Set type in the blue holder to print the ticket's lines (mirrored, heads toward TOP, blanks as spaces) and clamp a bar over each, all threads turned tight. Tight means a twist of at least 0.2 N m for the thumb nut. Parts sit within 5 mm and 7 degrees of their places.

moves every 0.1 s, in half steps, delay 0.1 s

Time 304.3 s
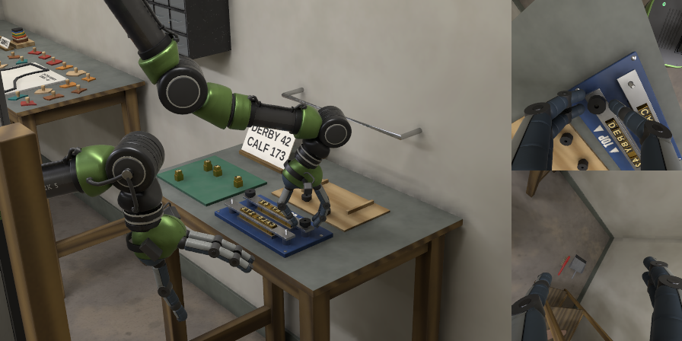C524 R477665510567574492574433491126t500425646i512574647m488574647e367623523 L520710649503600501403503477033t500526645i512476647m488476646e457622636

L498498501495340506500
L498498499497340503500
L496496499497340503500
L495496497498338501500
L495496497498338501500
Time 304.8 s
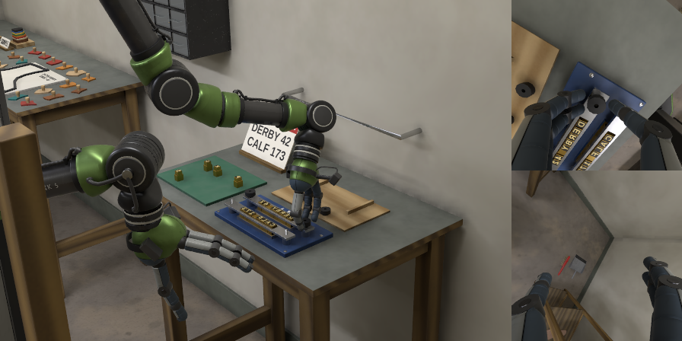C524 R477665510567574492574433491126t500425646i512574647m488574647e367623523 L521710649501600501465501407033t500526645i512476647m488476646e451624639

L497498497498338499500
L497498497498340499500
L497498497498340499500
L498498499499340498500t500499500i500501500m500501500
L499498498501348496500t500495500i500505500m500505500
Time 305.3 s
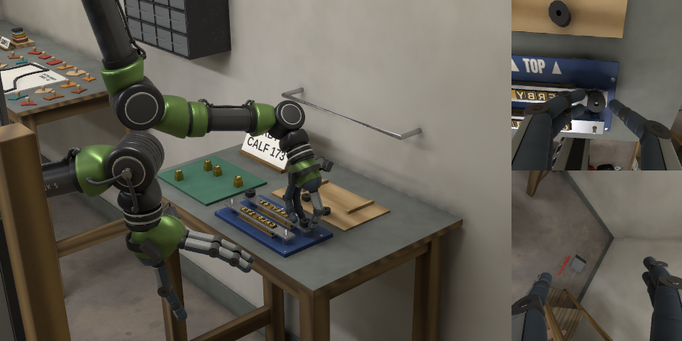C524 R477665510567574492574433491126t500425646i512574647m488574647e367623523 L520710649498600501567502425033t500526645i512476647m488476646e433630634

L499498498501364496500
L501498498501378496500t500495500i500505500m500505500
L501498498501410496500t500499500i500505500m500505500
L504498499501446496500t500498499i500501500m500501500
Lt500491497i500505498m500504498
